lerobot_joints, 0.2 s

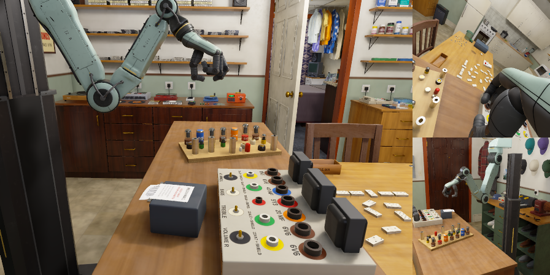R joints -37 16 132 -18 -110 14, 500 265 300, 6 0 -100, 98 19 6, 15, tips 22 30 128, 24 76 129, 8 52 89, -14 48 79. Torso joints 800. Base. Camera 863 -609 388, -38 88 -29, 92 40 1
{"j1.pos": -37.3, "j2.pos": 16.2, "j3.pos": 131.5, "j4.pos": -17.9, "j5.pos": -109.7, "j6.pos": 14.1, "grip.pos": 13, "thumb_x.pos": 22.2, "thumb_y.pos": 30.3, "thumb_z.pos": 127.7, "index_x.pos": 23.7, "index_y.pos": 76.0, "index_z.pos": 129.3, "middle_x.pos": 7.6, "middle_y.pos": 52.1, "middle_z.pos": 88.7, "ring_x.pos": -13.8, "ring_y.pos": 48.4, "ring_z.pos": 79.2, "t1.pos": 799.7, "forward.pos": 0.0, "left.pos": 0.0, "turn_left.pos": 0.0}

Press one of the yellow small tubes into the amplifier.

{"j1.pos": -43.5, "j2.pos": 18.4, "j3.pos": 129.2, "j4.pos": -19.6, "j5.pos": -110.1, "j6.pos": 16.3, "grip.pos": 13, "thumb_x.pos": 22.2, "thumb_y.pos": 32.3, "thumb_z.pos": 128.7, "index_x.pos": 22.7, "index_y.pos": 79.0, "index_z.pos": 130.3, "middle_x.pos": 7.6, "middle_y.pos": 52.1, "middle_z.pos": 89.6, "ring_x.pos": -13.8, "ring_y.pos": 48.4, "ring_z.pos": 80.2, "t1.pos": 799.7, "forward.pos": 0.0, "left.pos": 0.0, "turn_left.pos": 0.0}
